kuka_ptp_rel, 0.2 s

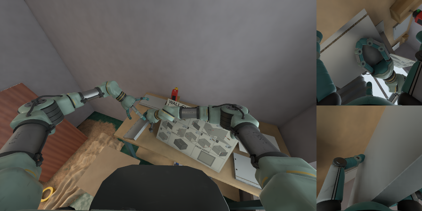R joints 71 17 -100 89 -142 33 -153, 561 112 924, 37 66 -66, 37 54 75, 7, tips 0 -19 146, 5 6 143, -4 7 143. L joints 76 38 -90 75 -79 72 -26, 563 122 976, -7 -65 -76, 88 -40 26, 142, tips 0 103 132, 90 -52 133, -90 -52 133. Torso joints 462. Base. Head 1 45. Camera 110 3 1500, 71 2 -71, 2 -100 0

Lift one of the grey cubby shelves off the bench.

R: PTP_REL {A1 0.19, A2 -0.01, A3 -0.61, A4 0.04, A5 -0.85, A6 -0.75, A7 1.02}
R: GRIP(49.8)
L: PTP_REL {A1 0.02, A2 0.02, A3 0.00, A4 0.05, A5 -0.01, A6 -0.01, A7 0.04}
